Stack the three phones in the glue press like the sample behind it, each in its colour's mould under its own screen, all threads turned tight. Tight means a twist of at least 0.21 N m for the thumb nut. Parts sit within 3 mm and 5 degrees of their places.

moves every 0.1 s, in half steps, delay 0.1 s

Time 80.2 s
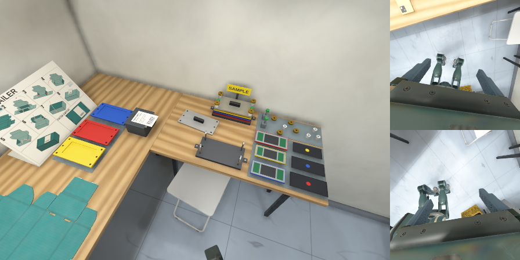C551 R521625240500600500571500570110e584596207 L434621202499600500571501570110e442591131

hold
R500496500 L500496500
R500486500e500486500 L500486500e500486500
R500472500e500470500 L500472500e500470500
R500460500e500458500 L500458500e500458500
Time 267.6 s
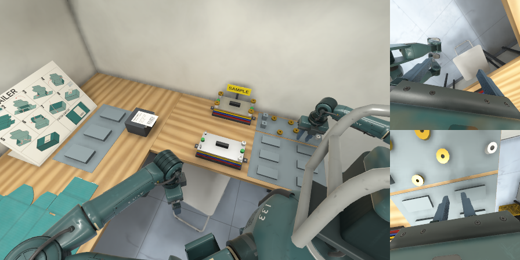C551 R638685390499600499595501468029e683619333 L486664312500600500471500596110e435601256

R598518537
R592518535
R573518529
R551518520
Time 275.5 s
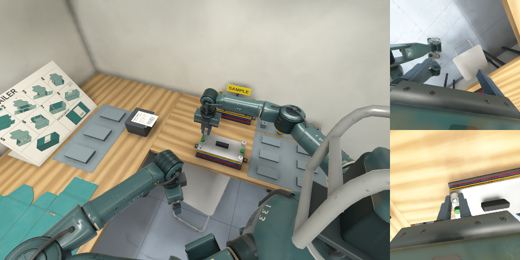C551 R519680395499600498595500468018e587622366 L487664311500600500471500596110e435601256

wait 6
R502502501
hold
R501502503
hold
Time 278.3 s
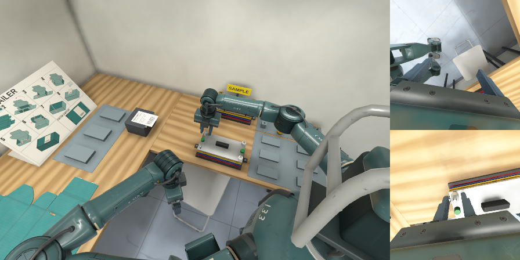C551 R519679395499600498595500468029e587622366 L486664312500600500471500596110e435601256

R554458508
R583480514
R600500516502500501500
R609512516
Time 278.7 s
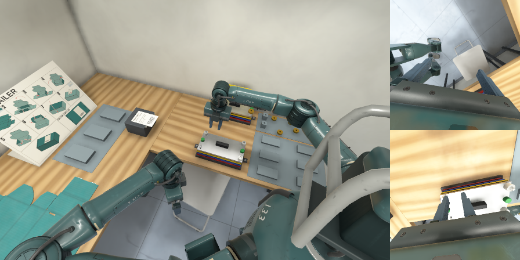C551 R532672397499600498595501468029e599618370 L486664312500600500471500596110e435601256

R609514516501500498500
R609514516
R609514516
R609514516
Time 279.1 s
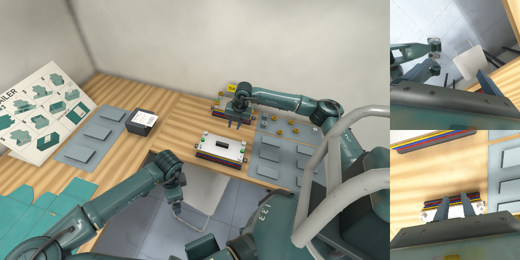C551 R555675400499600499595501468029e621619371 L486664312500600500471500596110e435601256

R609512516501500498500
R609512516
R609514516
R609514516
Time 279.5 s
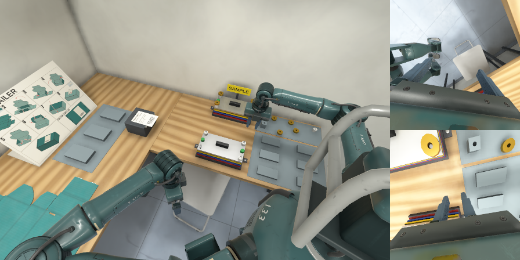C551 R578677402499600500595501468029e641621367 L486664312500600500471500596110e435601256

R609512516
R609512516
R609514516503500499500
R609514516
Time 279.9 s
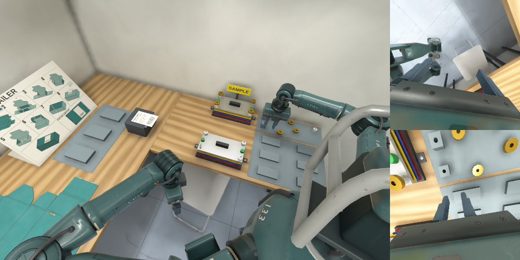C551 R598680405499600500595501468029e657622360 L486664312500600500471500596110e435601256

R609514516
R609514516
R610514514
R610512514
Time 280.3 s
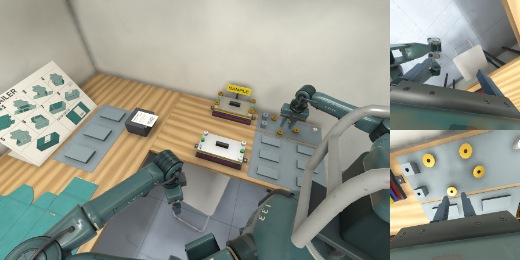C551 R621683408499600502595501468029e669622351 L486664312500600500471500596110e435601256

R608512513
R607514515
R609514516501500498500
R605514514
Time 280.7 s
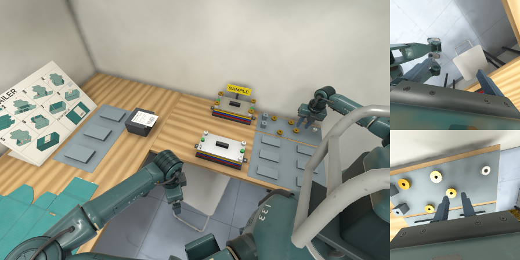C551 R647686412499600502595502468029e676622344 L486664312500600500471500596110e435601256

R597516512
R576520510
R550522508e501496503
R523516503
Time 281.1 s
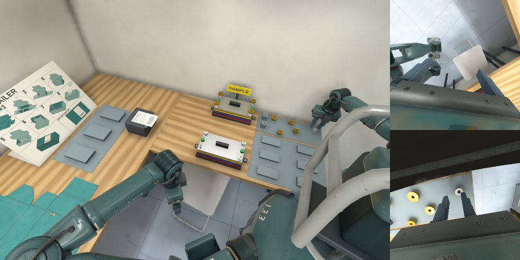C551 R665689414500600503595501468029e678622340 L487664312500600500471500596110e435601256

hold
R500500500
hold
hold
R500500500
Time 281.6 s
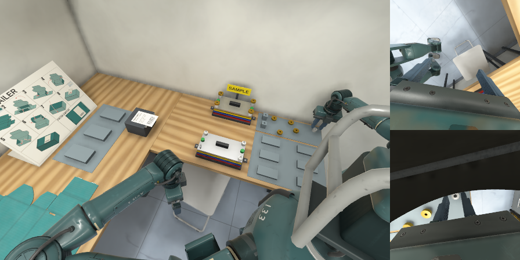C551 R667691414500600503595501468029e678622341 L486664312500600500471500596110e435601256

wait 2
R500512500
R501522498
R501526498
R500522500
hold
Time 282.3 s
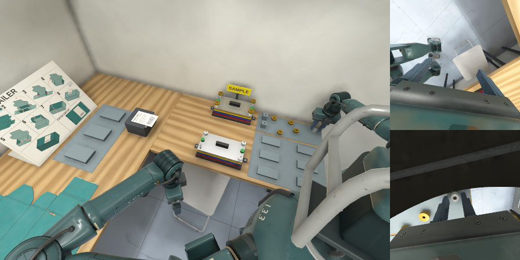C551 R667694414500600503595501468029e678622341 L486664312500600500471500596110e435601256

R498504499
hold
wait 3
R502500501
hold
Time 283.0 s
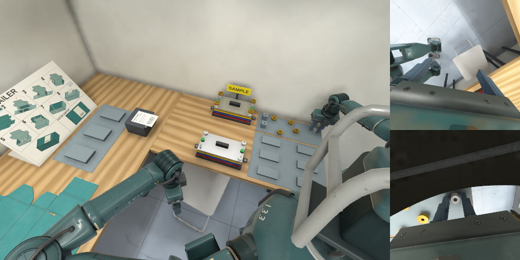C551 R667696414500600503595501468029e677623341 L486664312500600500471500596110e435601256

hold
hold
R500500500500500500484
hold
hold
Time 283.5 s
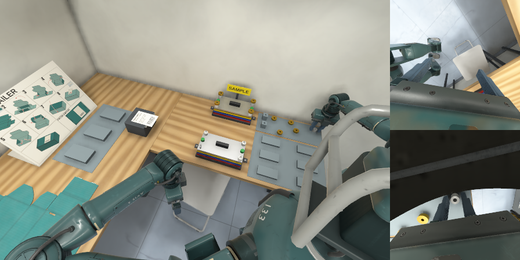C551 R667696414500600503595501468027e677623341 L486664312500600500471500596110e435601256

hold
hold
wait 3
R492478498
R480456494
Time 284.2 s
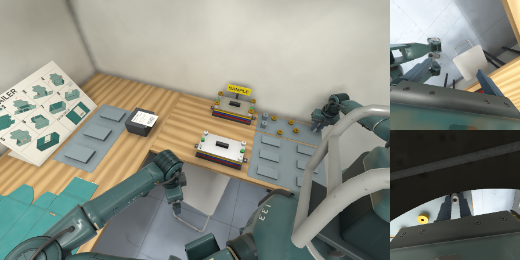C551 R667696414500600503595501468018e677623341 L486664312500600500471500596110e435601256

R450450488
R421460479
R403472474
R398478474
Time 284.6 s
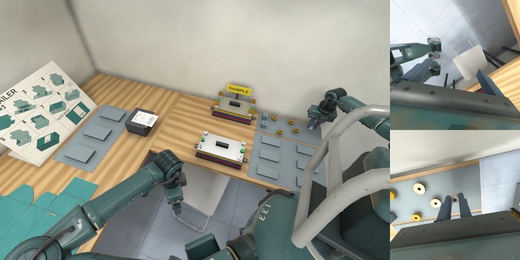C551 R655686411500600503595501468018e678621340 L486664312500600500471500596110e435601256

R396482475
R394482474500500500500
R395482472
R395482472e475494530
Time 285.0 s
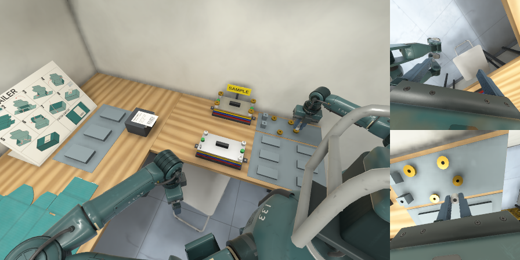C551 R633682406500600503595500468018e676621343 L486664312500600500471500596110e435601256

R395482472501500503500
R397482473
R397484473
R394484474
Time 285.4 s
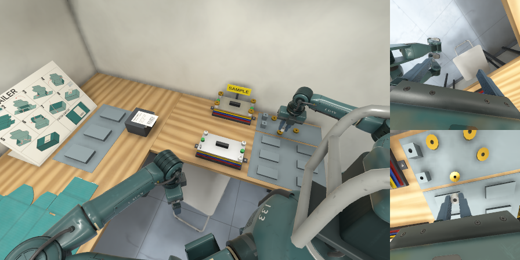C551 R611679400500600503595501468018e669620350 L486664312500600500471500596110e435601256

R395482472
R395482472
R395482472e430490543
R395482472e427486541
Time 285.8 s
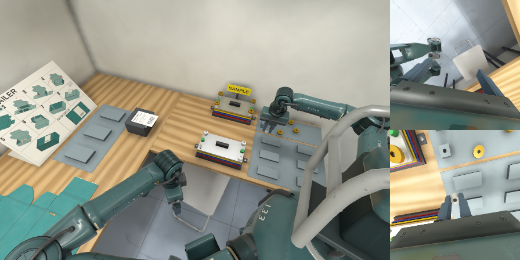C551 R589675394500600502595501468018e657620360 L486664312500600500471500596110e435601256

R395482472
R395484472
R395484472
R395486472
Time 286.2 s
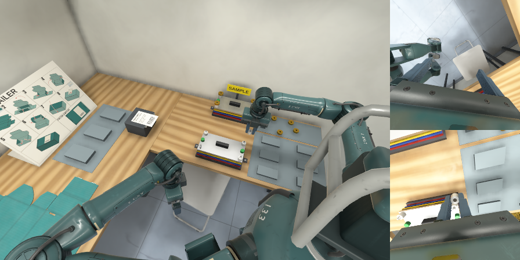C551 R567671389500600502595500468018e640618368 L486664312500600500471500596110e435601256

R395490472
R395492472
R393492472
R393492472
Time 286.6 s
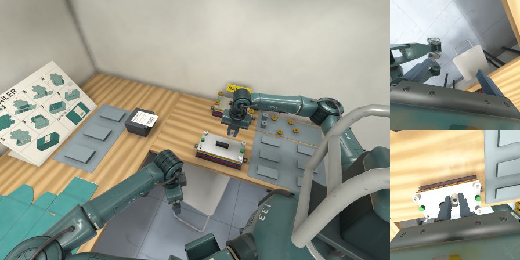C551 R545669383501600502595500468018e620617371 L486664312500600500471500596110e435601256

R396492471
R398494472
R406500473
R417506477
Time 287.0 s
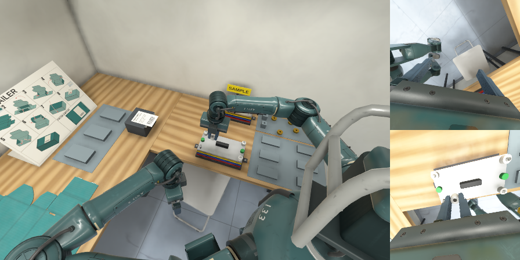C551 R525668378501600502595500468018e598617369 L486664312500600500471500596110e435601256

R445520485
R470530493
R488522498
hold
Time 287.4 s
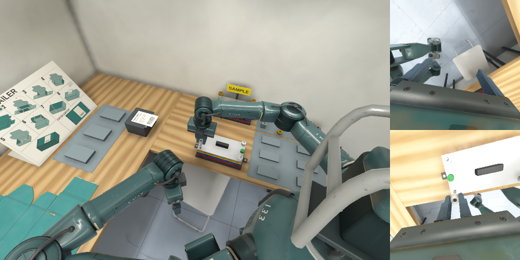C551 R512672375501600502595500468018e586618365 L486664312500600500471500596110e435601256

hold
hold
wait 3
R503504499
R503506499498500499500
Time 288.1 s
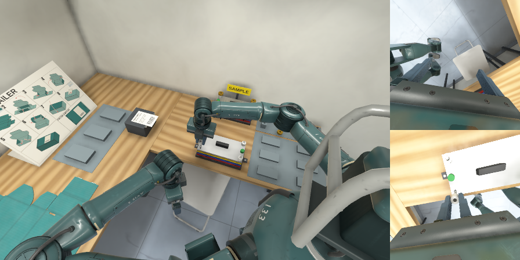C551 R512672375500600502595500468018e585619365 L486664312500600500471500596110e435601256

R502510501
R502510501
R500510500
R500510500
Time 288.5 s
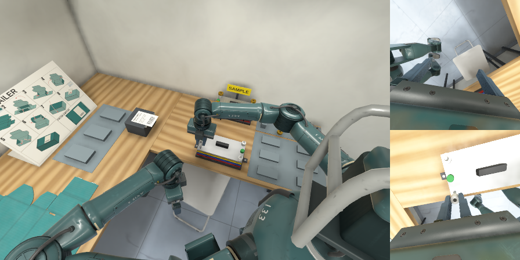C551 R512674375501600501595500468018e586620365 L486664312500600500471500596110e435601256

R500510500
R500512500
R500512500
R498510499
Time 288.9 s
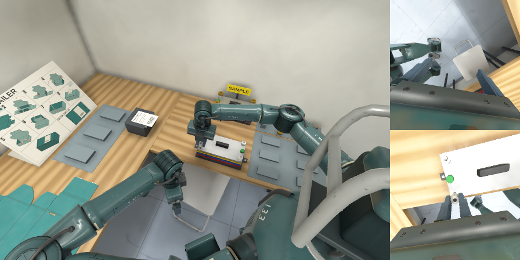C551 R513676375501600501595500468018e586621365 L486664312500600500471500596110e435601256

R498510499
R500510500
R501510498
R500510500
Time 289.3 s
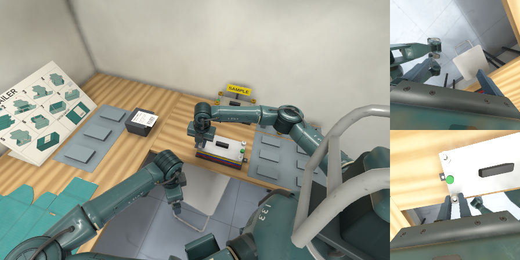C551 R512678375501600501595500468018e585622365 L486664312500600500471500596110e435601256

R500512500
R500512500
R500500500
hold
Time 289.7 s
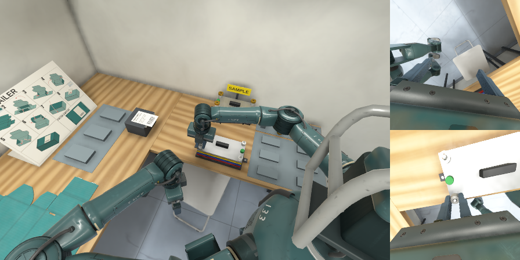C551 R512680375501600502595500468018e585622365 L487664311500600500471500596110e435601256

hold
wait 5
R499502502
hold
R499502502
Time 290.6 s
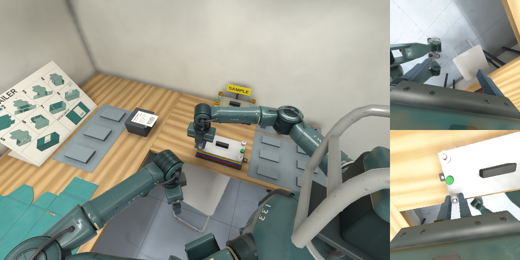C551 R512680375501600501595500468018e585622365 L486664312500600500471500596110e435601256

hold
R502500501
hold
R500502500
R498504499
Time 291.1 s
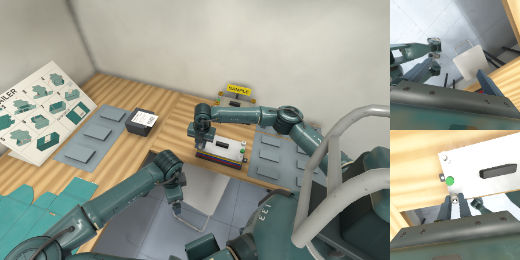C551 R512680375501600501595500468018e585622365 L486664312500600500471500596110e435601256

R498508499
R500508500
hold
hold
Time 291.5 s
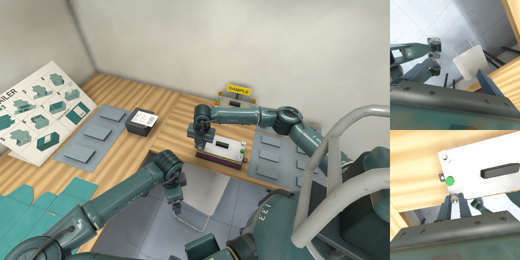C551 R512681375501600501595500468018e585623365 L486664312500600500471500596110e435601256

R500500500500500500511
hold
hold
hold
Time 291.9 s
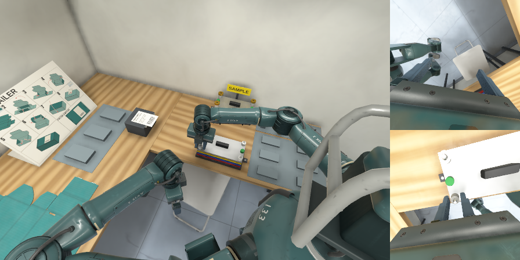C551 R512681375501600501595500468029e585623365 L486664312500600500471500596110e435601256

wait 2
R502478501500500500509
R508458502
R532454512
R558466523
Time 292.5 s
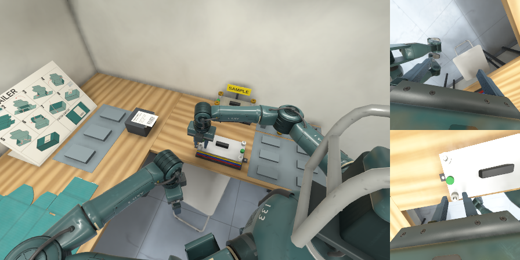C551 R513677376501600501595500468038e586621365 L486664312500600500471500596110e435601256

R580484537503500499500
R593498542
R600508543
R602512542501500498500
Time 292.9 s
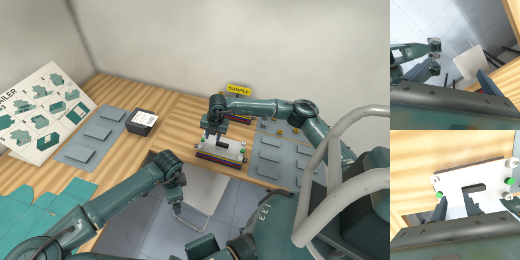C551 R528673382501600503595500468038e601619370 L486664312500600500471500596110e435601256

R600514541
R600516543503500499500
R598516542
R600516543
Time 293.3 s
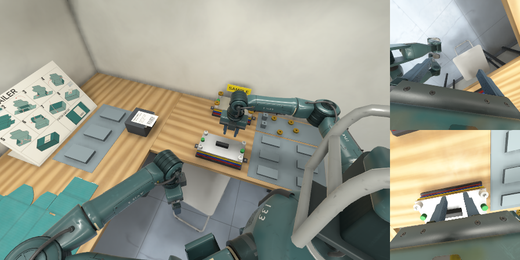C551 R549676390501600504595500468038e621620371 L486664312500600500471500596110e435601256

R600516541501500498500
R600516541
R598514542
R600514543503500499500
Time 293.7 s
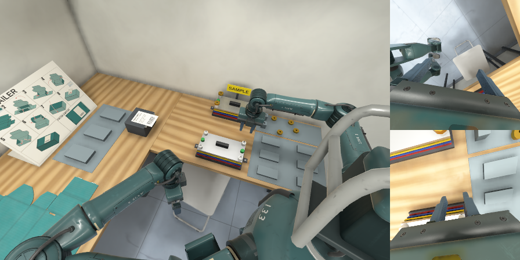C551 R568679398501600505595501468038e638621368 L486664312500600500471500596110e435601256

R600516543
R600516541
R600516541501502498500
R599514540
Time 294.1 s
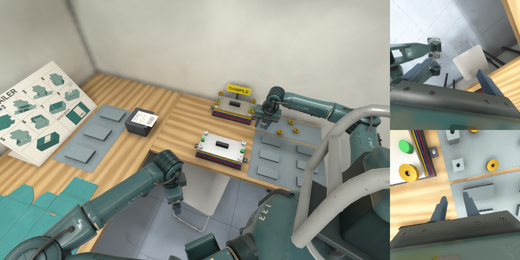C551 R589682406501600506595501468038e652622363 L486664312500600500471500596110e435601256

R598516542
R599516540503500499500
R599516540
R599514540e525496482
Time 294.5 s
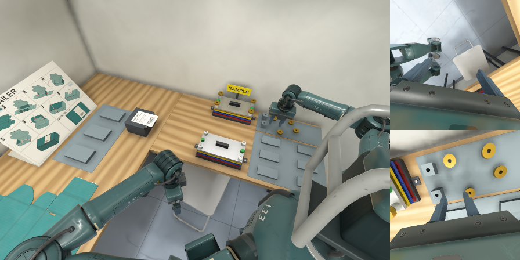C551 R610685415501600507595501468038e661623357 L486664312500600500471500596110e435601256

R594516540e519494485
R589516537
R570516530501500498500
R550516521
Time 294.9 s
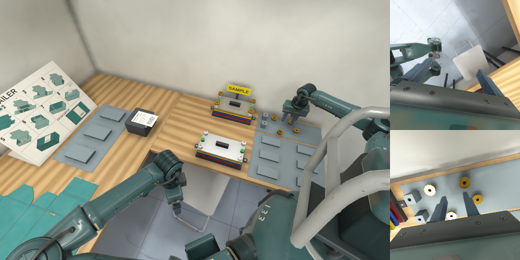C551 R632689424501600508595502468038e665623354 L486664312500600500471500596110e436602256

R524512510
hold
hold
hold
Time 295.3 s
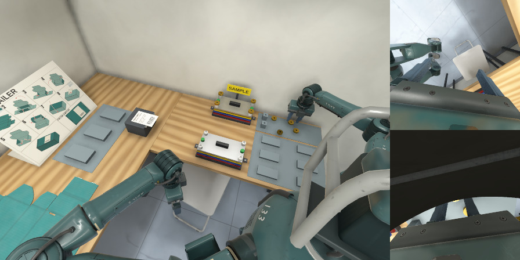C551 R639691427502600509595501468038e665624354 L486664312500600500471500596110e436602256

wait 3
R500510500
R498520499502498501500
R498524499
R500520500
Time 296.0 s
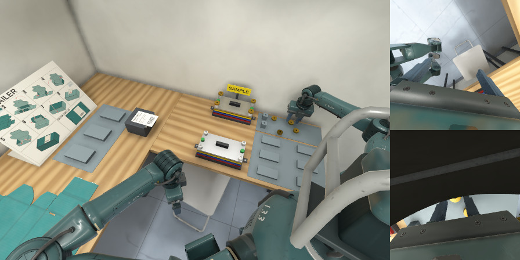C551 R639693427502600510595501468038e665624354 L486664312500600500471500596110e436602256

hold
R500504500
hold
hold
R500500500500500500486
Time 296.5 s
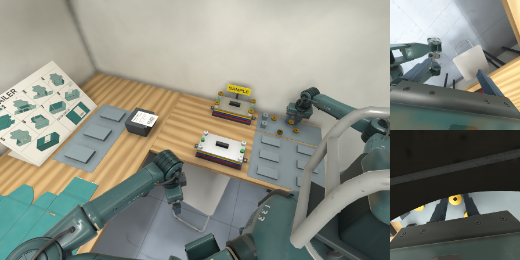C551 R639696427502599510595502468038e665625354 L486664312500600500471500596110e436602256

hold
hold
hold
hold
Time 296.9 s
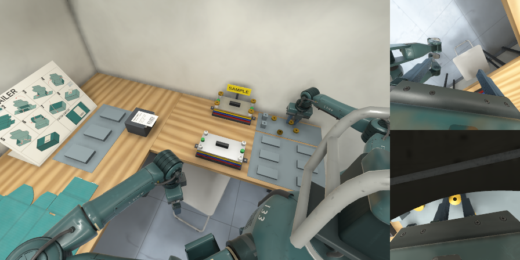C551 R639696427502599510595502468027e665625354 L486664312500600500471500596110e436602256

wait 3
R493478496
R483456489
R459446474
R434454459
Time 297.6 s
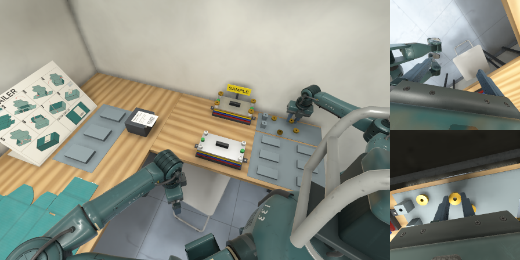C551 R636690425502599510595502468027e666624353 L486664312500600500471500596110e436602256

R418464450
R411470445
R410472444
R410474444
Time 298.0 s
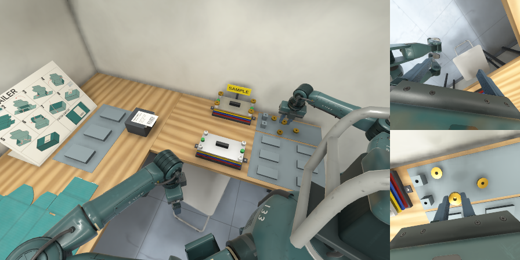C551 R619683414502600510595501469027e666622353 L486664312500600500471500596110e436602256

R410474447
R410474447500502500500e470488523
R410474444
R410474444
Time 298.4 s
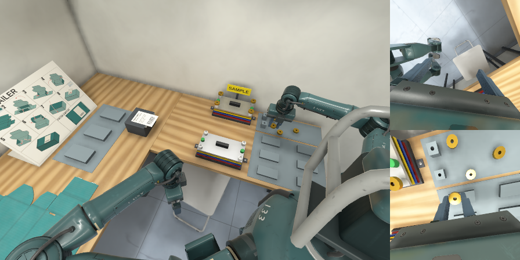C551 R600677403502600510595501468027e662620357 L486663312500600500471500596110e436601256

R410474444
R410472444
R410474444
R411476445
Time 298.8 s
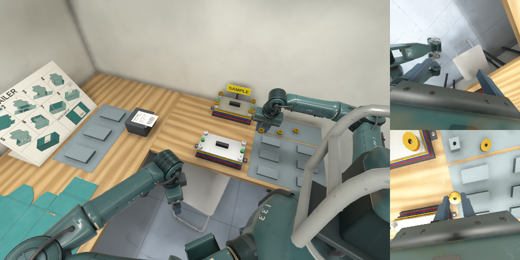C551 R583672393503600509595500468027e652619363 L486664312500600500471500596110e435601256

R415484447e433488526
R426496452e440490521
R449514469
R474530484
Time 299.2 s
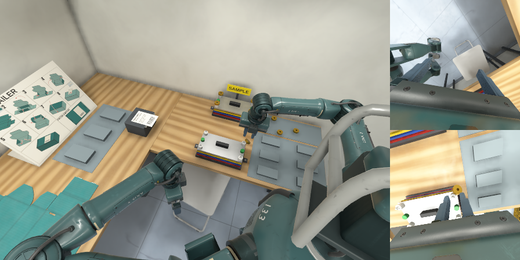C551 R566669382503600509595500468024e638617368 L486664312500600500471500596110e435601256

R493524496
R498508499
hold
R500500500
